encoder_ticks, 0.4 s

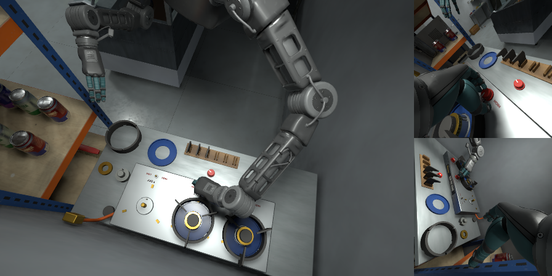R joints 0 10 -22 129 27 -78 -46, 437 -45 294, 41 2 -91, 30 94 15, 96, tips 15 -12 123, 21 106 124, 4 106 125, -13 107 122. L joints -10 62 -7 83 104 -67 -97, 381 473 119, 4 -1 -100, -21 98 -2, 36, tips 15 -21 124, 23 -72 125, 6 -72 125, -10 -41 66. Torso joints 530. Base. Camera 500 552 917, -31 -27 -91, -72 70 4
2052,2158,1801,3521,2359,1164,1521,96,15,-12,123,21,106,124,4,106,125,-13,107,122,1931,2755,1967,2989,3235,1282,943,36,15,-21,124,23,-72,125,6,-72,125,-10,-41,66,530,0,0,2048

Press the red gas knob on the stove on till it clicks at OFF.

2052,2158,1801,3521,2359,1164,1521,96,15,-12,123,21,106,124,4,106,125,-13,107,122,1961,2745,1938,2998,3209,1280,980,36,15,-21,124,23,-72,125,6,-73,125,-10,-41,66,530,0,0,2048
